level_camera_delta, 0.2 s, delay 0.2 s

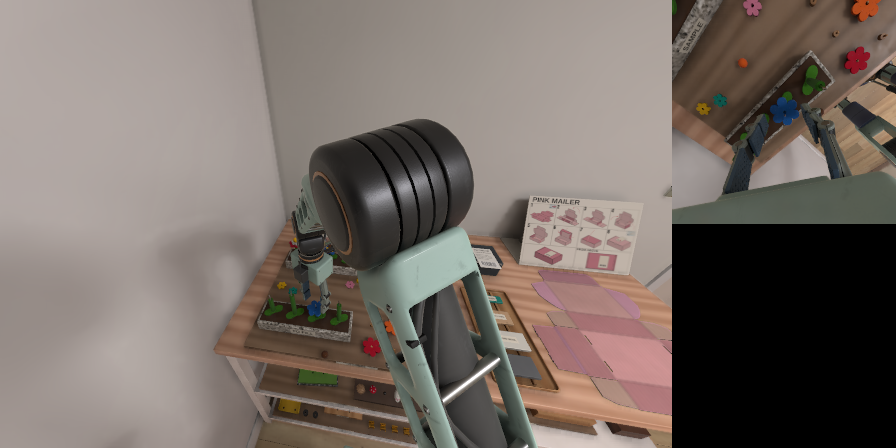R -62 571 415, 0 100 0, 78 0 -62, 60. Base. Camera 720, 0 58 82, 100 0 0

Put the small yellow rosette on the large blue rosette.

R467469535500520500484
